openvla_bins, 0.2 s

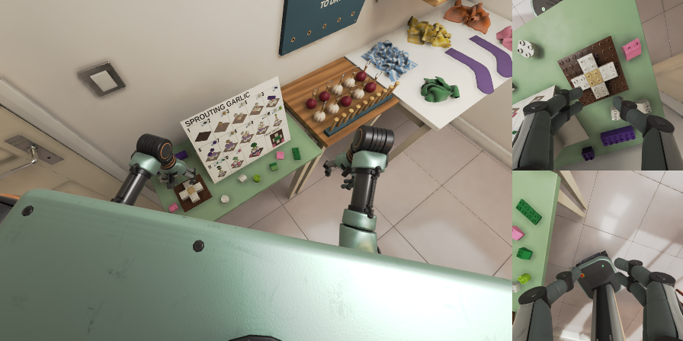R 285 28 705, 0 43 90, 82 52 -24, 47, tips 0 -33 145, 12 32 146, -12 31 146. L -284 37 783, 1 43 90, -99 10 -3, 42, tips 0 30 146, 12 -29 147, -12 -29 147. Base. Camera 1561, 0 -43 -90

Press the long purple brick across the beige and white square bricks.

128 128 128 128 128 128 97 128 128 128 128 128 128 128 128 128 112 105 143 130 154 182 85 128 128 128 128 128 128 128 128 128 128 128 128
